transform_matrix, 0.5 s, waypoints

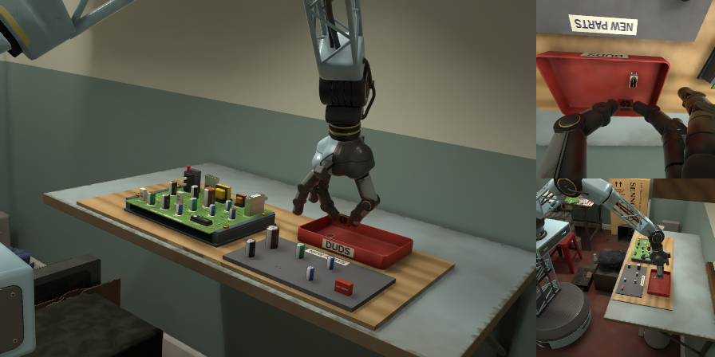R 887 71 870, 26 6 -96, -11 99 3, 22, tips 0 -24 175, 30 94 176, 0 21 178, -30 95 176. Base. Camera -1 -534 1213, 71 66 -26, 69 -72 8
matrix: -0.959 -0.110 0.261 0.887 -0.097 0.993 0.062 0.071 -0.266 0.034 -0.963 0.870; gripper: 0.022; thumb: 0.000 -0.024 0.175; index: 0.030 0.094 0.176; middle: 0.000 0.021 0.178; ring: -0.030 0.095 0.176
base: 0.000 0.000 0.000

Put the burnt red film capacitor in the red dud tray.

matrix: -0.959 -0.110 0.262 0.888 -0.097 0.993 0.061 0.073 -0.267 0.033 -0.963 0.853; gripper: 0.007; thumb: 0.000 -0.015 0.172; middle: 0.000 0.006 0.173; ring: -0.030 0.094 0.176
